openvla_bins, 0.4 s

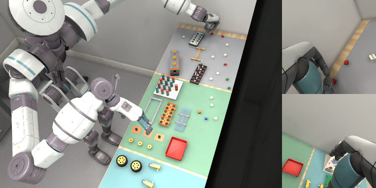R -23 131 1322, 14 56 81, 83 38 -40, 119, tips 21 -14 152, 30 130 154, 6 130 155. L 501 -456 2052, 12 49 86, -79 58 -22, 0, tips 24 -46 133, 27 -71 135, 9 -54 92. Base. Camera 1558, -14 -56 -82

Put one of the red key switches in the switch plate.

128 128 128 128 128 128 255 128 128 128 128 128 128 128 128 128 174 134 122 148 175 190 0 128 128 128 128 128 128 128 128 128 128 128 128
